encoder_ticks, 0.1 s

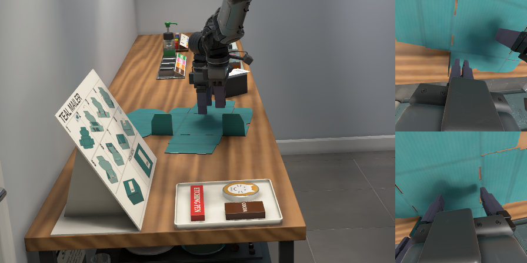R joints -19 17 -58 88 17 -63 44, 99 -53 45, 0 0 -100, 1 -100 0, 88. L joints -28 32 -63 105 18 -58 51, 24 89 98, 0 -10 -99, 1 -99 10, 9. Torso joints 737. Base. Camera -267 1850 607, 19 -93 -32, -98 -19 -5
1829,2242,1385,3051,2239,1334,2547,88,1734,2407,1333,3241,2252,1383,2626,9,737,0,0,2048

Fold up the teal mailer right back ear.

1795,2284,1481,3142,2170,1295,2530,48,1785,2346,1347,3208,2242,1320,2606,49,738,0,0,2048
